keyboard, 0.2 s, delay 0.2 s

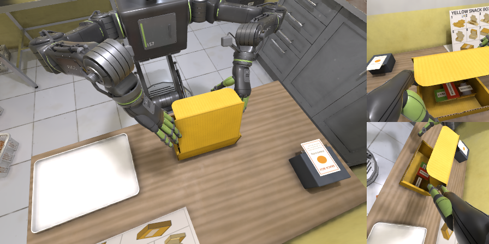R -117 434 200, -42 89 -19, 90 42 -4, 31, tips 56 104 75, 26 144 94, 6 157 98, -18 144 97, -40 124 85. L 141 492 331, -48 86 -17, -43 -6 90, 96, tips 15 12 123, 21 -108 123, 4 -106 125, -13 -107 122, -28 -105 102. Base. Camera 1447, 1 89 46, 100 -1 0

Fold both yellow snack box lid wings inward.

R> a16 f11 s2 i1 e1 l5 x2 index 0 -4 5 middle -1 -1 2 L> d20 r3 w7 index 0 2 1
